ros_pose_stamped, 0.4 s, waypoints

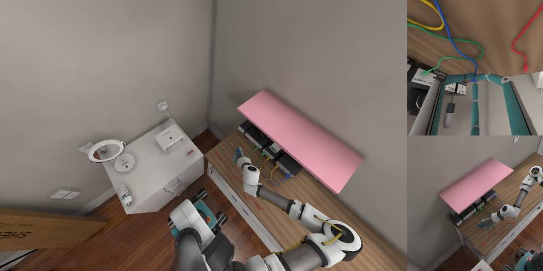R 548 149 814, 45 53 -72, -50 82 29, 13, tips 0 -8 199, 3 5 198, -21 12 200. Base. Camera 129 43 1759, 30 36 -88, 76 -65 0
pose: {position: {x: 0.5476, y: 0.1490, z: 0.8141}, orientation: {x: -0.201, y: 0.905, z: 0.225, w: 0.300}}
gripper: {position: 0.0126}
thumb: {thumb_x: 0.0000, thumb_y: -0.0083, thumb_z: 0.1991}
index: {index_x: 0.0026, index_y: 0.0049, index_z: 0.1978}
middle: {middle_x: -0.0209, middle_y: 0.0123, middle_z: 0.1996}
base: {forward: 0.0000, left: 0.0000, turn_left: 0.000}

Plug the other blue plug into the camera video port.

pose: {position: {x: 0.5887, y: 0.1456, z: 0.8119}, orientation: {x: 0.029, y: 0.925, z: 0.145, w: 0.349}}
gripper: {position: 0.0000}
thumb: {thumb_x: 0.0000, thumb_y: -0.0038, thumb_z: 0.1976}
index: {index_x: -0.0020, index_y: 0.0000, index_z: 0.1955}
middle: {middle_x: -0.0209, middle_y: 0.0124, middle_z: 0.1996}
base: {forward: 0.0001, left: -0.0001, turn_left: 0.000}
